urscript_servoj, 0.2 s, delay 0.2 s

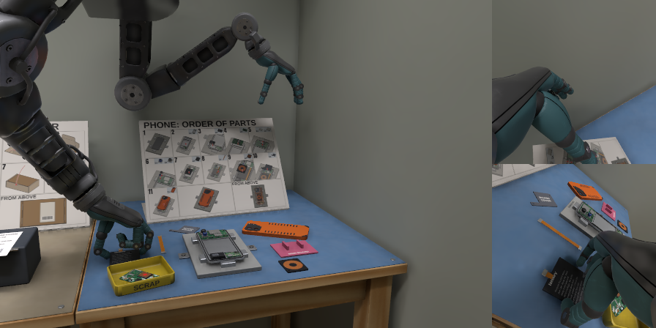R joints -43 12 -62 83 -82 -59 104, -36 8 10, 0 0 -100, 100 0 0, 38, tips 15 10 114, 15 84 115, 7 43 74, -10 40 66. L joints -11 19 -8 140 6 -89 20, 402 220 328, 0 0 -100, -100 0 0, 96, tips 15 12 123, 21 -106 124, 4 -106 125, -13 -107 122. Torso joints 588. Base. Camera -23 -805 368, 30 93 -20, 95 -30 1
servoj([-0.7461, 0.2092, -1.0787, 1.4506, -1.4328, -1.0300, 1.8158]) # right
rq_move(153) # right
set_thumb([0.015, 0.010, 0.114]) # right
set_index([0.015, 0.084, 0.115]) # right
set_middle([0.007, 0.043, 0.074]) # right
set_ring([-0.010, 0.040, 0.066]) # right
servoj([-0.1947, 0.3314, -0.1429, 2.4355, 0.1089, -1.5524, 0.3416]) # left
rq_move(0) # left
set_thumb([0.015, 0.012, 0.123]) # left
set_index([0.021, -0.106, 0.124]) # left
set_middle([0.004, -0.106, 0.125]) # left
set_ring([-0.013, -0.107, 0.122]) # left
set_torso([0.588])
set_base([0.000, 0.000, 0.0000])

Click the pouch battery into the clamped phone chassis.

servoj([-0.7359, 0.2010, -1.0783, 1.4252, -1.4361, -1.0251, 1.8313]) # right
rq_move(165) # right
set_thumb([0.015, 0.013, 0.112]) # right
set_index([0.015, 0.080, 0.112]) # right
set_middle([0.006, 0.043, 0.074]) # right
